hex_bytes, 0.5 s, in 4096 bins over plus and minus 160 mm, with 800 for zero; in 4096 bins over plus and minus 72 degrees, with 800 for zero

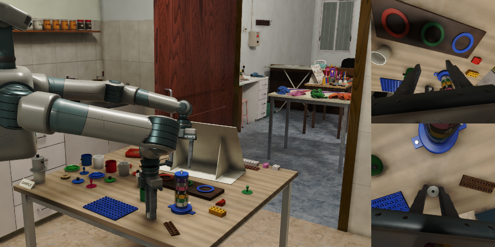R -131 695 1415, 0 100 0, 45 0 -89, 32. L -22 583 1676, -7 94 -33, 98 0 -20, 71. Base. Camera 710, 0 23 97, 100 -1 0

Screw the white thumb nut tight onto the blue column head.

8077F67348017FD7ECD46800800800800800800711800800800
